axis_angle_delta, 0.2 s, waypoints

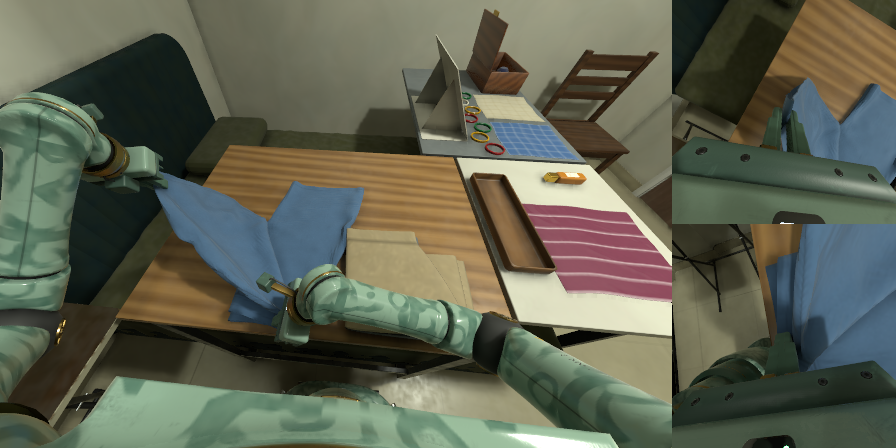R 276 146 800, -4 55 -84, 100 0 -5, 0. L 493 435 985, 47 15 -87, 28 -96 -2, 9. Base. Camera 156 7 1325, 61 6 -79, 9 -100 0

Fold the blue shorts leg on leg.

right position: 0.0 0.0 -0.2; rotation: -0.97 0.12 0.19 0.3
left position: 1.0 -1.9 2.7; rotation: 0.11 -0.80 -0.59 4.5; gripper: 0.7
base: 0.0 0.0 0.0
